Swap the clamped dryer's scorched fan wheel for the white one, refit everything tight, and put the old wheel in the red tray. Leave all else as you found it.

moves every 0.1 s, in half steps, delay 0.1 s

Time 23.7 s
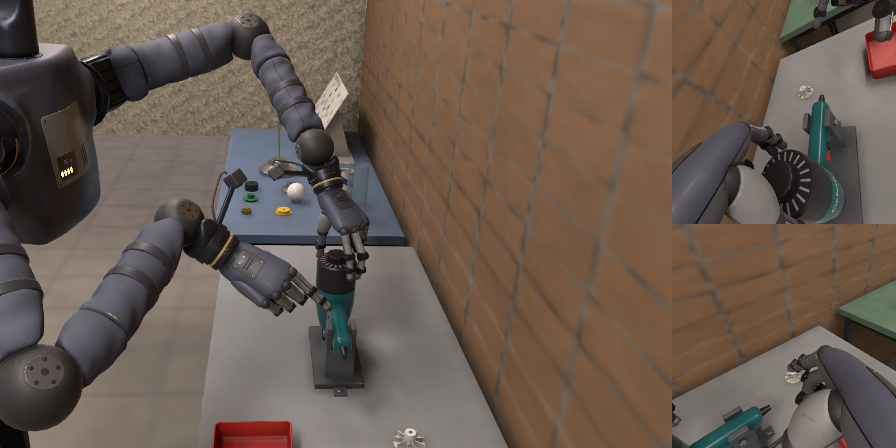C523 R489629485548571552573500432072t515488623i515606624m506544574r490540566l478539560e419619406 L505639534500600501444500583087t515505624i524402625m507402626r490460566l479461560e453553612

L498502502500558500500
L498500502500566500500
L500498500500574500500
L500500498500588500500
L500502498500600500500e537538435
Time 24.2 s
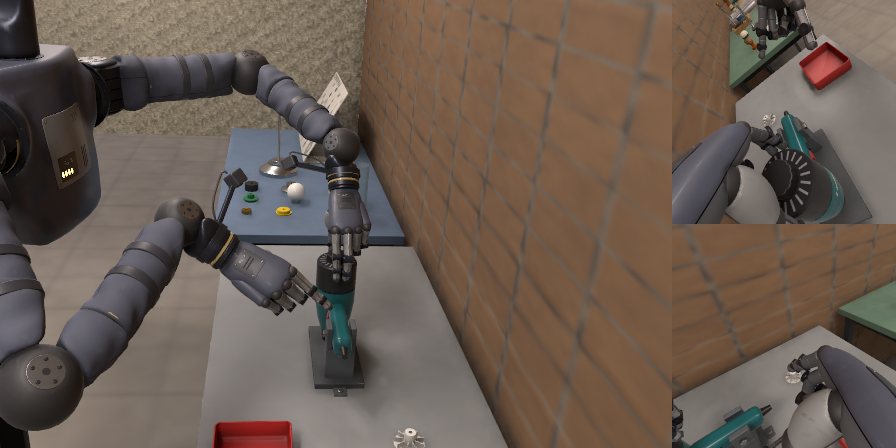C523 R489629485548571552573500432072t515488623i515606624m506544574r490540566l478539560e419619406 L504639534500600501499499600087t515505624i524402625m507402626r490460566l479461560e456571611

L500502500500608500500
L500500500500612500500e542512398
L498500498500614500500
L500498498500614498500
L500500500502614498500e523496388
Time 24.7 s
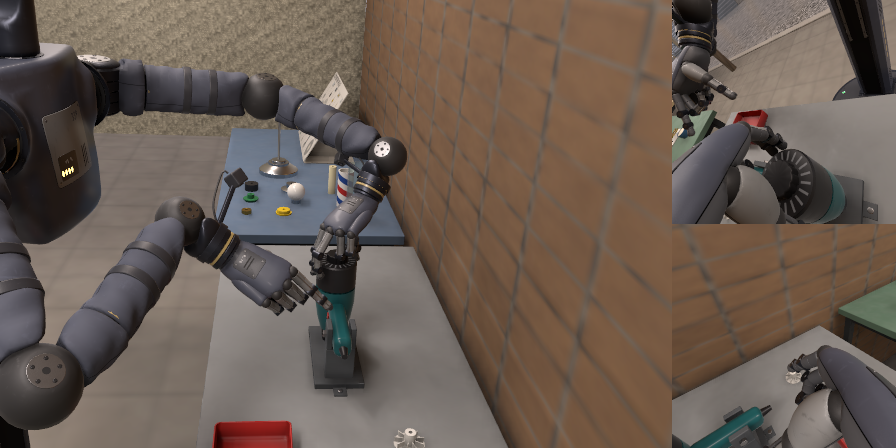C523 R489629485548571551573500432072t515488623i515606624m506544574r490540566l478539560e419619406 L504639534500600499584501555087t515505624i524402625m507402626r490460566l479461560e466576585

L500500502504610498500
L500498502504594498500
L502498502504574500500
L502500504504542500500
hold
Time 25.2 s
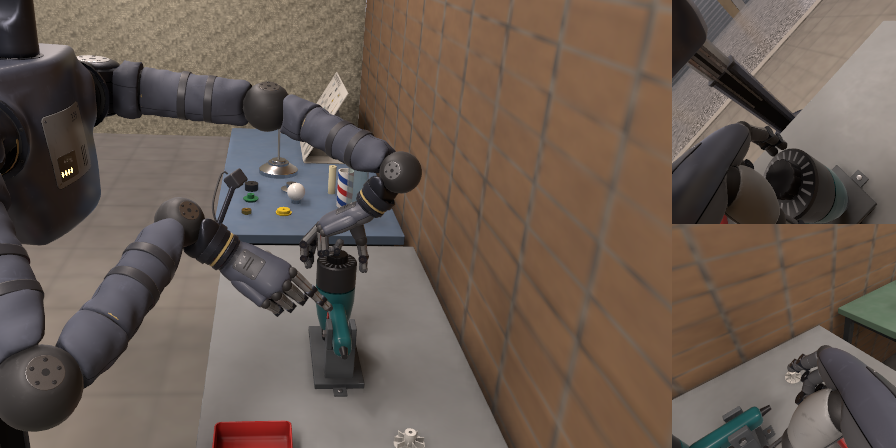C523 R489629485548571552573500432072t515488623i515606624m506544574r490540566l478539560e419619406 L504639534499600499597501475087t515505624i524402625m507402626r490460566l479461560e467575569

hold
hold
Lt500495500i500505500m500504500
L500498500500498498500t500488500i500512500m500511500
Lt500488500i500511500m500511500
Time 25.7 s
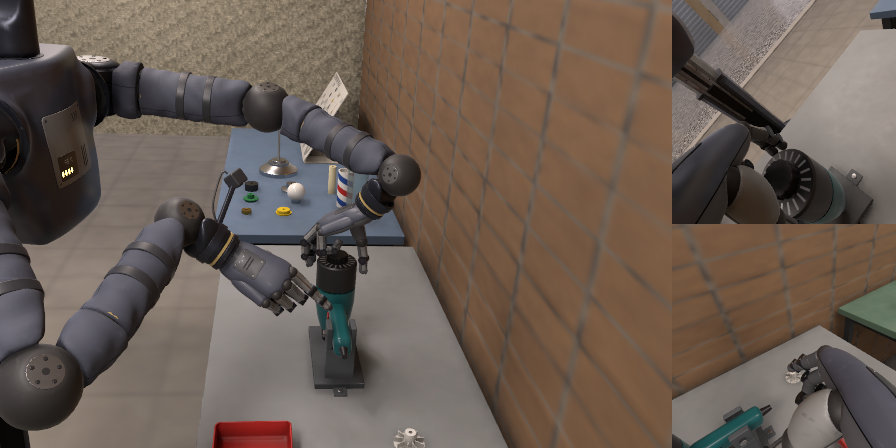C523 R489629485548571552573500432072t515488623i515606624m506544574r490540566l478539560e419619406 L504639534500600500596500473081t516501624i524406625m506405626r490460566l479461560e468575569

L500500502500496500500t500487500i500506500m500506499r500500499l500500499
L500500500500488500500t501467497i499515500m500513498r500500497l500500498e500494502
L500500500500478500500t504448488i498525498m499523495l501500497
L500500500500460500500t505445485i498528497m499525494r500500497
L498500500500440500500t506444483i497531496m499528494r500500497l501499497
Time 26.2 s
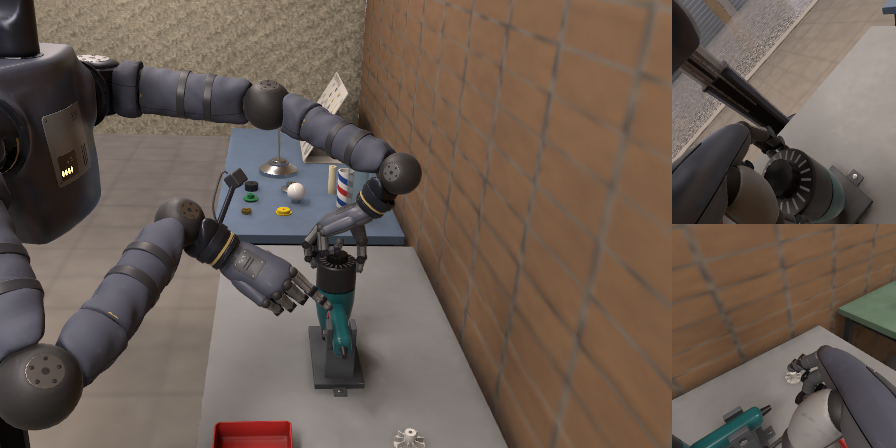C523 R489629485548571552573500432072t515488623i515606624m506544574r490540566l478539560e419619406 L505639534500600500599500485068t514494625i524411625m506411625r490460563l479461557e467574571

L498500500500416500500t506445483r500500497
L498500500498398500500t506448485i497529496m500526494r500500497l500500498e488502593
L498500500498388500500t505454489i498524498m500522496r500499497l500500498
L498500500498386500500t504462493i498520499m500518497l500500498e470494617
L498500500498386500500t503471496i498515499m500514498r500499497l500499498
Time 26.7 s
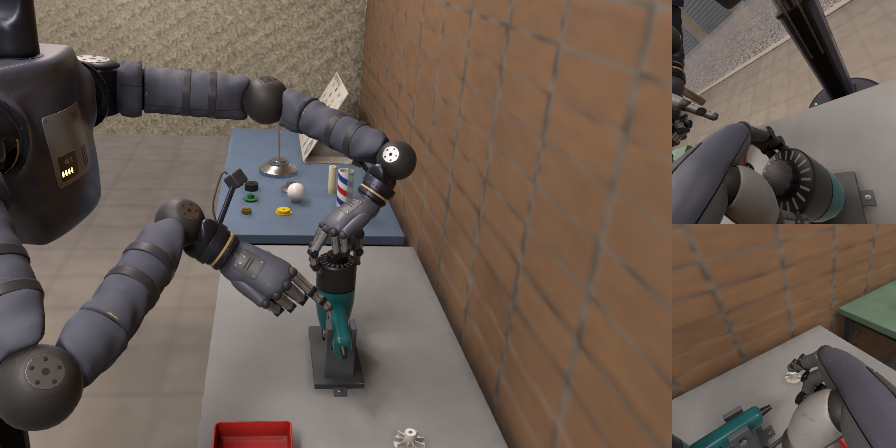C523 R489629485548571552573500432072t515488623i515606624m506544574r490540566l478539560e419619406 L505639534500600500576499565068t515494625i524411625m506412625r490460559l479460553e463575595

L498500500500386500500t503480499i498511500m501509499l500499498e457482604
L498500500500390500500t502487500i499507500m501505500r500499498
Re500500498 L498500500498396498500t502491500i499506500m501504500l500499499e462454567
L498500500498412498500t503483499i499509500m500507499r499498500l500499500
L498500500500432500500t504467496i498517499m500514498r499499501l500500501e485442517
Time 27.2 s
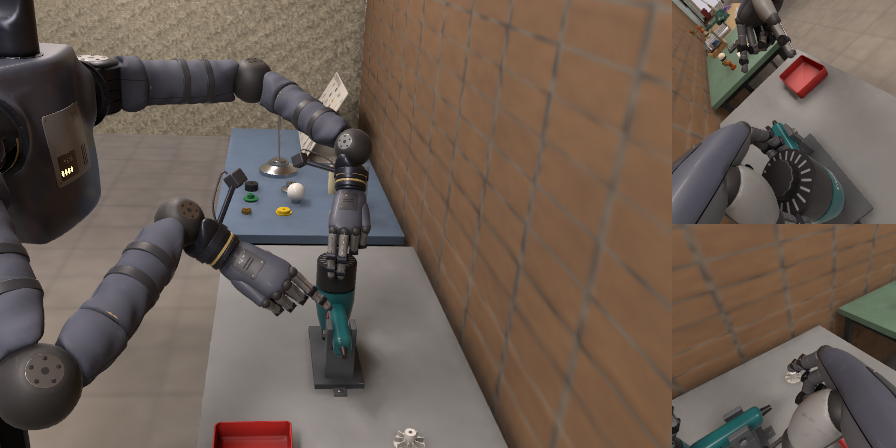C523 R489629485548571552573500432072t515488623i515606624m506544574r490540566l478539560e419619406 L505639534500600500487500599070t515496624i524411625m506411625r490458556l478459551e453566615

L500500500500444500500t505450488i498527497m500524495
L500500498500446498500t506445484i497529496m500526494
L498500498502448498500t506446485i497529496r500500499l500500499
L498500498500452500500t505451487i497527497m500523495r500499499e501460486
L498500498500454502500t504458491i498522498m500520496l500499499e498504504
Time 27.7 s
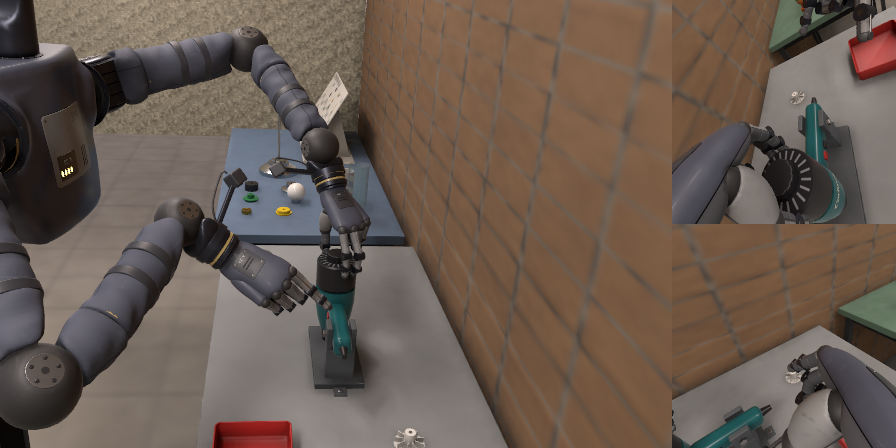C523 R489629485548571552573500432072t515488623i515606624m506544574r490540566l478539560e419619406 L505639535500600501440500580067t515494625i524412625m506412625r490458557l478459551e453551612

L498500498500454500500t504467495i498518499m500516498r500499499e499530512
L500500498500452500500t504476498i498513500m500511499e501544512
L500502498500434500500t504484499i498509500m501507499r500500499e505568508
L500500500502408500500t504488500i498507500m501505500e517568487
L500500500502390500500t503489500
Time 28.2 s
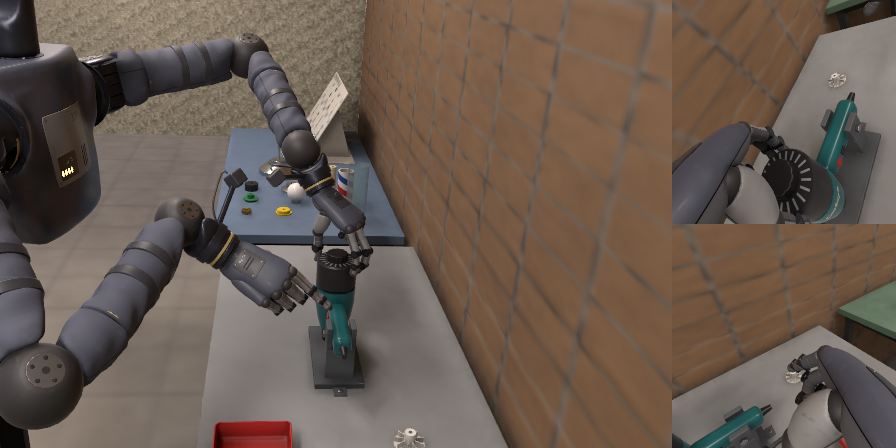C523 R489629485548571551573500432072t515488623i515606624m506544574r490540566l478539560e419619406 L504639534499600500408499540069t515495624i524411625m506411625r490457556l478458551e454564614

L500500498500384498500t502483499i498511500m501508499r500500501e544526424
L500500498502384498500t502469497i498517500m500514499r500501502l501501501
L500500498502386500500t504454491i498524498m500521496e542510400
L500500498502386502500t505452489i498525497m500522495r500501500e536508403
L500500500502384502500r500499499
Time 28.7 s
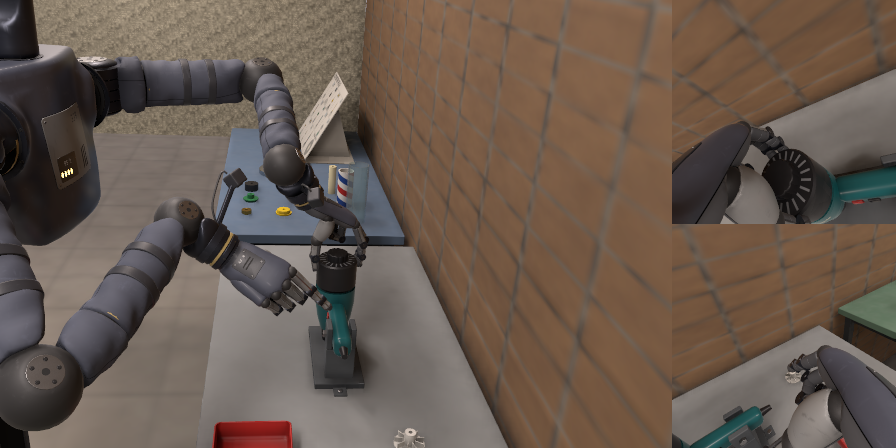C523 R489628485548571552573500432072t515488623i515606624m506544574r490540566l478539560e419619406 L505639534501600499419500442068t515495624i523412625m506412625r490458557l478459552e464568592

L500500500500384502500t505454490m501521496l500499499e522504410
Re500498500 L498500500500386502500t504458492i498522498m501519497e514472410
Re500500500 L500500500502400502500t503465495i498518499m501516498r500500499e510476425
L500500498502422502500t502473498i498514500m501511499
L500496500500452502500t502480499i498510500m501508499
